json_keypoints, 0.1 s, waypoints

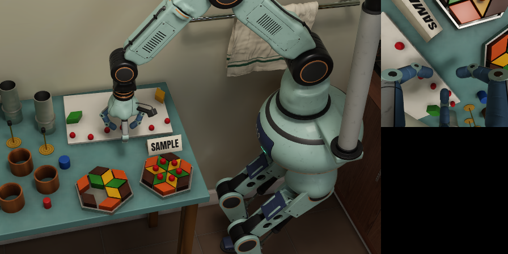R 493 -22 71, 1 0 -100, 89 45 1, 46, tips 0 -31 132, 27 16 133, -27 16 133. Base. Camera 638 1125 1248, -21 -68 -70, -97 22 8
{"arm": {"points": [492.3, -22.2, 191.2, 463.9, -36.5, 70.9, 522.9, -6.8, 71.6], "thumb": [0.0, -31.0, 132.4], "index": [26.9, 15.6, 132.7], "middle": [-26.8, 15.7, 133.0]}, "base": [0.0, 0.0, 0.000]}

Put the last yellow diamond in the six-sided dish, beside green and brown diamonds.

{"arm": {"points": [446.3, -85.9, 190.8, 416.9, -99.2, 70.6, 477.2, -71.7, 71.0], "thumb": [0.0, -31.0, 133.3], "index": [27.1, 15.8, 132.6], "middle": [-26.9, 15.8, 132.9]}, "base": [-0.6, -0.4, 0.000]}
